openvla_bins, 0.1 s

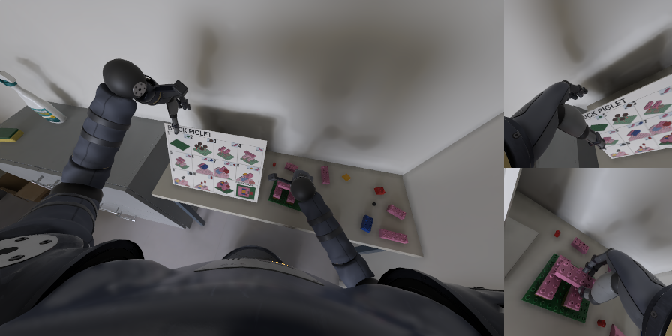R 183 80 730, 1 52 85, 39 -79 48, 27, tips 16 26 124, 24 68 125, 7 68 125, -10 42 56, -22 42 51. L -237 -169 568, 0 52 85, -9 85 -52, 96, tips 15 12 123, 21 -106 124, 4 -106 125, -13 -107 122, -28 -104 102. Base. Camera 1507, 0 -52 -85

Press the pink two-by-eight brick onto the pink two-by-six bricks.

127 128 128 128 128 128 32 128 128 128 128 128 128 128 128 128 128 128 128 128 128 128 128 128 128 128 128 128 255 128 128 128 128 128 128 128 128 128 128 128 128 128 128 128 128 128 128
